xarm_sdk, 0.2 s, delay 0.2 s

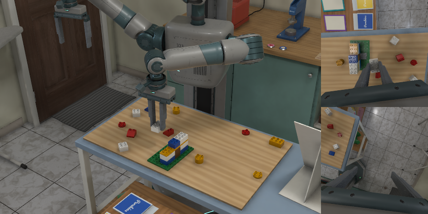R 421 -432 270, 0 0 -100, 0 -100 0, 128. L 657 62 106, -1 -1 -100, -12 -99 1, 30. Base. Camera 1887 648 1009, -78 -36 -52, -41 91 -3
right.set_servo_cartesian([420.7, -432.0, 270.0, -179.9, 0.1, 0.0])
right.set_gripper_position(850)
left.set_servo_cartesian([657.4, 61.7, 105.9, 179.6, 0.4, -6.7])
left.set_gripper_position(201)
base.move(0.0, 0.0, 0.0)

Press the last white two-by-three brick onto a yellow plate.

right.set_servo_cartesian([420.5, -432.2, 269.9, -179.9, 0.2, 0.0])
left.set_servo_cartesian([727.8, 122.4, 110.3, 179.8, 0.0, -14.0])
left.set_gripper_position(122)
